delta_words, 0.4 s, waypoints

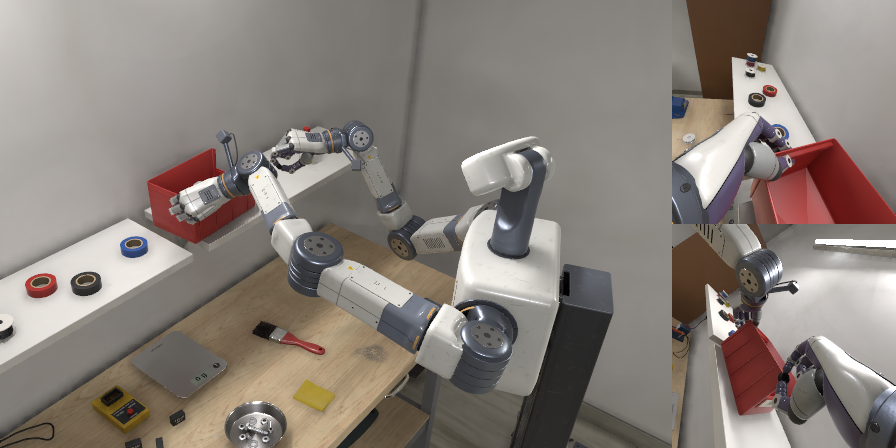R -113 790 1501, -72 69 -2, -63 -67 -39, 6, tips 18 31 107, 18 61 108, 6 45 62, -10 43 56, -22 42 50. L -332 814 1347, -60 59 54, 64 -6 77, 0, tips 16 -39 124, 21 -51 125, 5 -51 125, -12 -50 121, -28 -48 109. Base. Camera 1327, 3 54 84, 100 -5 0

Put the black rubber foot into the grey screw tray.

R right 120 down 79 away 32 tipnear 6 cw 3 tipleft 4 close 6t500503498i501493497m500499501r500500500l500500500 L near 1 tipaway 0 open 1t506460476i498523488m500510495r501507497l501501499 B500500500
